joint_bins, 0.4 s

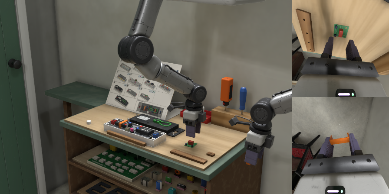R joints 18 39 -113 101 3 -52 1, 45 -173 110, -3 12 -99, 97 26 0, 46. L joints -34 -2 -10 90 -8 -58 119, 108 160 73, 0 0 -100, 96 29 0, 38. Torso joints 738. Base. Camera -997 -831 737, 62 72 -33, 76 -65 -1

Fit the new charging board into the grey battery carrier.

128 128 128 128 128 128 128 97 137 129 132 102 133 145 127 67 128 128 128 128
